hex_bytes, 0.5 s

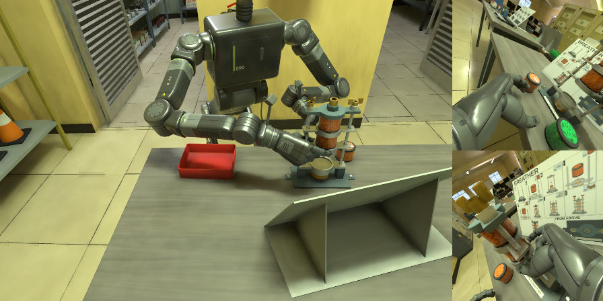R 238 508 648, 82 42 40, 44 0 -90, 36, tips 16 12 125, 16 81 125, 6 45 63, -10 42 56, -22 42 51. L 291 595 817, -20 38 -90, -98 0 21, 67, tips 15 -6 124, 24 -88 125, 7 -88 125, -10 -41 66, -21 -39 60. Base. Camera 638, -4 61 79, 100 7 0

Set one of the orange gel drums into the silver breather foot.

800803805800800800C898008008008008008008008008008008008008008008007ED4DC79995F80B7844D8800800800800800800800800800800800800800800800800800800
